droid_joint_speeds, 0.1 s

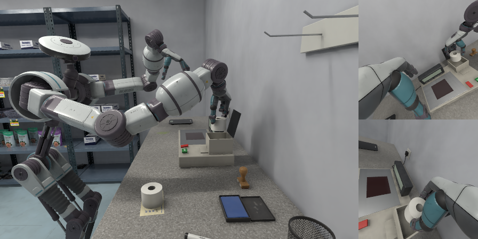R joints 97 27 -35 65 70 -90 -19, 915 -210 218, -11 5 -99, 71 70 -4, 42, tips 21 16 153, 21 101 154, 9 56 79. L joints 118 31 -54 105 64 -111 60, 710 70 421, 0 0 -100, -100 0 0, 119, tips 21 14 152, 30 -130 154, 6 -130 154. Torso joints 456. Camera 731 -1098 419, 0 98 -22, 100 0 -3

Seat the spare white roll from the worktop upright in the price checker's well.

[-0.03, -0.02, -0.01, -0.02, -0.02, 0.04, -0.02, 0.78, 0.000, 0.000, 0.000, 0.000, 0.000, 0.000, 0.000, 0.000, 0.000, -0.01, 0.01, 0.01, 0.00, 0.00, 0.01, -0.01, 0.00, 0.000, 0.000, 0.000, 0.000, 0.000, 0.000, 0.000, 0.000, 0.000, 0.000]
